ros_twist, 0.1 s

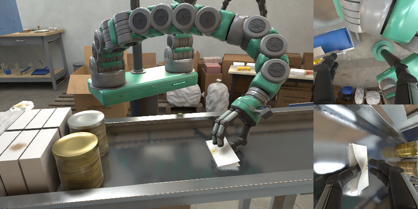R 727 -147 29, 3 -75 -66, -33 -63 70, 15, tips 0 -17 146, 12 15 147, -12 16 147. L 519 124 336, 0 0 -100, -67 -74 0, 126, tips 0 75 145, 12 -74 147, -12 -74 147. Camera 1075 -569 374, -78 48 -40, 53 85 -2

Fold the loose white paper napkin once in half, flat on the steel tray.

right_twist: {linear: {x: 0.029, y: 0.073, z: 0.048}, angular: {x: 0.17, y: -0.07, z: -0.02}}
right_gripper: {position: 0.016}
right_thumb: {thumb_x: 0.000, thumb_y: 0.000, thumb_z: 0.000}
right_index: {index_x: 0.000, index_y: 0.000, index_z: 0.000}
right_middle: {middle_x: 0.000, middle_y: 0.000, middle_z: 0.000}
left_twist: {linear: {x: 0.000, y: 0.000, z: 0.000}, angular: {x: 0.00, y: 0.00, z: 0.00}}
left_gripper: {position: 0.126}
left_thumb: {thumb_x: 0.000, thumb_y: 0.000, thumb_z: 0.000}
left_index: {index_x: 0.000, index_y: 0.000, index_z: 0.000}
left_middle: {middle_x: 0.000, middle_y: 0.000, middle_z: 0.000}
